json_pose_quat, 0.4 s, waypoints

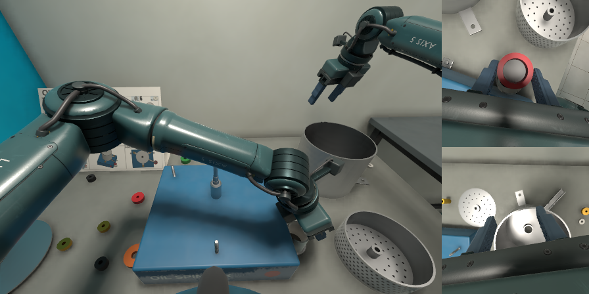R 638 -339 261, 33 8 -94, 25 -97 1, 65. L 322 -212 107, 9 -49 -86, -98 -18 -1, 54. Base. Head -2 38. Camera 116 -3 486, 79 -3 -62, -3 -100 0
{"right": {"position": [0.638, -0.339, 0.261], "rotation": [0.018, -0.977, -0.126, -0.173], "gripper": 0.065}, "left": {"position": [0.322, -0.212, 0.107], "rotation": [0.165, 0.739, -0.621, 0.202], "gripper": 0.054}, "base": [0.000, 0.000, 0.000], "head": [-0.034, 0.665]}

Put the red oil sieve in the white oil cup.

{"left": {"position": [0.320, -0.192, 0.094], "rotation": [0.165, 0.740, -0.620, 0.202], "gripper": 0.050}, "head": [-0.033, 0.665]}
